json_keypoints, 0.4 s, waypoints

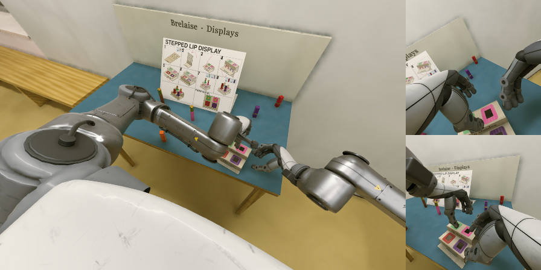R 440 -13 132, -7 62 -78, 98 19 7, 38, tips 14 24 134, 25 78 135, 6 78 135, -12 78 131. L 508 64 126, 9 -13 -99, -100 2 -10, 59, tips 12 -13 135, 25 -88 136, 6 -88 135, -12 -89 132. Base. Camera 117 35 647, 52 28 -81, 48 -88 0
{"right": {"points": [447.7, -86.8, 226.4, 411.5, -18.0, 130.5, 467.9, -7.2, 134.3], "thumb": [14.2, 24.0, 133.7], "index": [24.6, 77.9, 135.4], "middle": [6.4, 77.6, 135.1], "ring": [-11.5, 78.0, 131.1]}, "left": {"points": [496.8, 79.2, 245.0, 468.8, 64.7, 122.6, 547.6, 63.3, 130.4], "thumb": [12.3, -12.8, 134.6], "index": [24.5, -88.4, 135.6], "middle": [6.5, -88.0, 135.4], "ring": [-11.8, -89.1, 131.6]}, "base": [0.0, 0.0, 0.000]}

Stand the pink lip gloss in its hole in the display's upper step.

{"right": {"points": [448.7, -87.0, 225.9, 412.5, -18.2, 130.1, 468.8, -7.3, 133.8], "thumb": [14.2, 23.2, 134.1], "middle": [6.4, 77.4, 135.0], "ring": [-11.5, 78.2, 131.7]}, "left": {"points": [497.9, 79.1, 244.4, 469.8, 64.6, 122.1, 548.6, 63.2, 129.8], "thumb": [11.9, -12.1, 134.6], "index": [24.5, -88.4, 135.7], "middle": [6.9, -87.4, 135.4], "ring": [-11.7, -89.3, 131.6]}, "base": [21.0, -38.4, 0.208]}
